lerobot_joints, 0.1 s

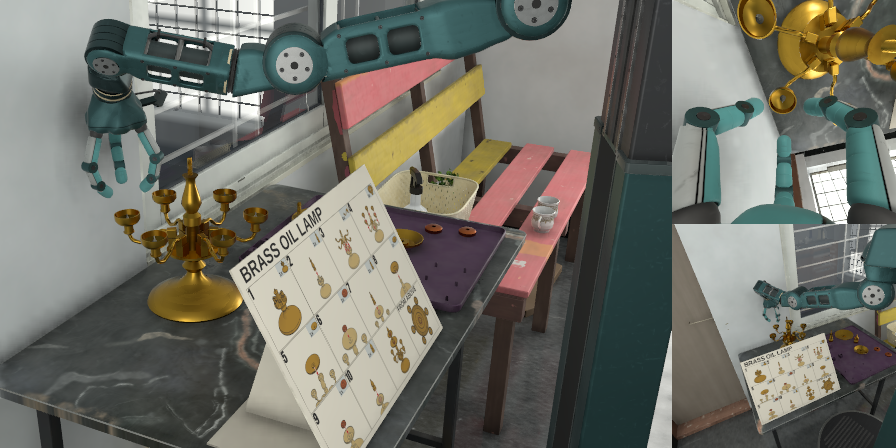R joints -7 68 32 -37 -88 -113, 689 3 218, -5 -1 -100, -44 90 2, 51, tips 0 -34 152, 29 17 152, -29 17 152. Torso joints 620. Base. Camera 248 1271 718, 7 -92 -40, -100 -9 3
{"j1.pos": -6.6, "j2.pos": 68.3, "j3.pos": 31.5, "j4.pos": -37.4, "j5.pos": -87.9, "j6.pos": -113.0, "grip.pos": 34, "thumb_x.pos": 0.0, "thumb_y.pos": -34.1, "thumb_z.pos": 152.0, "index_x.pos": 29.0, "index_y.pos": 16.7, "index_z.pos": 152.0, "middle_x.pos": -29.2, "middle_y.pos": 16.9, "middle_z.pos": 152.1, "t1.pos": 619.9, "forward.pos": 0.0, "left.pos": 0.0, "turn_left.pos": 0.0}

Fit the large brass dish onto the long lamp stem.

{"j1.pos": -6.6, "j2.pos": 68.5, "j3.pos": 30.3, "j4.pos": -37.5, "j5.pos": -87.2, "j6.pos": -112.4, "grip.pos": 35, "thumb_x.pos": 0.0, "thumb_y.pos": -33.5, "thumb_z.pos": 151.9, "index_x.pos": 28.9, "index_y.pos": 16.4, "index_z.pos": 151.9, "middle_x.pos": -28.8, "middle_y.pos": 16.3, "middle_z.pos": 152.1, "t1.pos": 639.9, "forward.pos": 0.0, "left.pos": 0.0, "turn_left.pos": 0.0}
